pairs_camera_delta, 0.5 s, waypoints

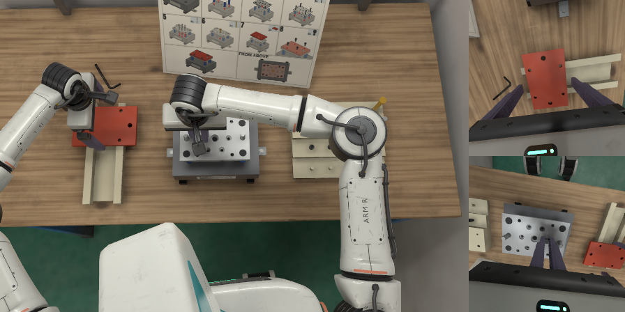R -82 -46 999, 0 25 97, -100 2 -1, 11. L -351 -89 1094, 0 24 97, 2 97 -24, 128. Base. Camera 1104, 1 -25 -97

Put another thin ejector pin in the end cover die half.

R: rotation rx=+0.1 ry=+0.0 rz=+0.0 grip=+15 | L: position x=+0 y=+0 z=+0 | base forward=+0 left=+0 turn_left=+0.0
